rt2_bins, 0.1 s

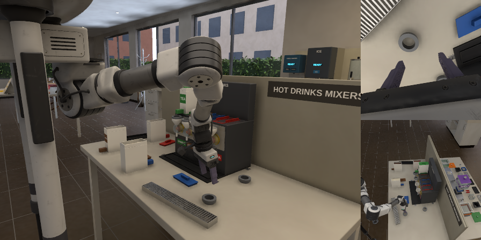R 661 -82 837, 23 -1 -97, 24 97 5, 74. Base. Camera 58 -710 1246, 58 78 -21, 80 -60 0

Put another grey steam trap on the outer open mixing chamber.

0 125 124 121 129 139 128 83 128 128 128
